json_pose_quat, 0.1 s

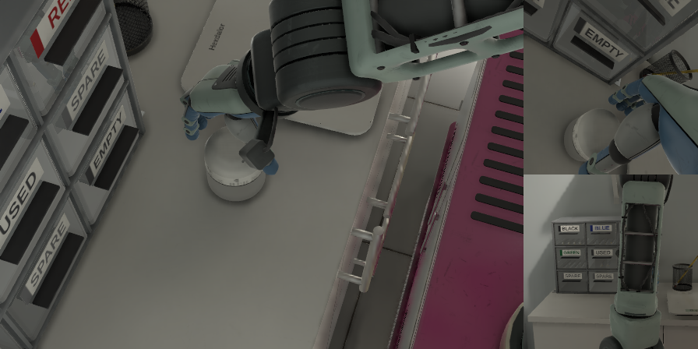R 248 -497 68, 2 9 -100, -25 -96 -9, 77, tips 12 -6 104, 18 83 105, 3 84 105, -11 82 102, -23 81 89. Camera 631 -322 723, -48 -18 -86, -33 94 -1
{"arm": {"position": [0.248, -0.497, 0.068], "rotation": [0.045, -0.991, 0.128, -0.003], "gripper": 0.077, "thumb": [0.012, -0.006, 0.104], "index": [0.018, 0.083, 0.105], "middle": [0.003, 0.084, 0.105], "ring": [-0.011, 0.082, 0.102], "little": [-0.023, 0.081, 0.089]}}

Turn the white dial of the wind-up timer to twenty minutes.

{"arm": {"position": [0.248, -0.492, 0.100], "gripper": 0.081, "thumb": [0.013, -0.009, 0.104], "index": [0.018, 0.088, 0.104], "middle": [0.003, 0.088, 0.105], "ring": [-0.011, 0.089, 0.102], "little": [-0.023, 0.085, 0.087]}}
